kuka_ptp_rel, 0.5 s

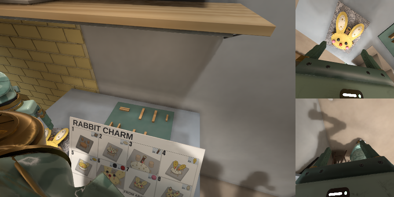R joints -5 24 21 126 157 141 3, 334 -398 83, 21 1 -98, -83 -52 -18, 91. L joints 74 139 -99 119 114 -74 -127, 77 590 173, 0 0 -100, 81 -59 1, 110. Torso joints 380. Base. Head 40 41. Camera 116 54 604, 58 48 -66, 64 -77 0

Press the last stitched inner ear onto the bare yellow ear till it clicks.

END
